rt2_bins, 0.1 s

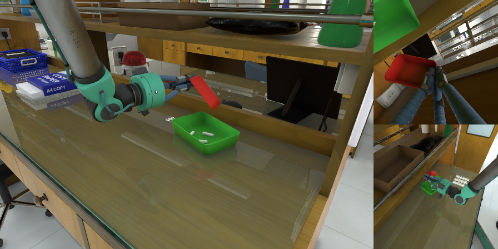R 875 -390 1090, 55 -83 0, 81 54 -25, 7. Camera 116 -293 1321, 89 -9 -45, -10 -99 0

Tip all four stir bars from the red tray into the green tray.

0 131 134 129 115 141 125 255
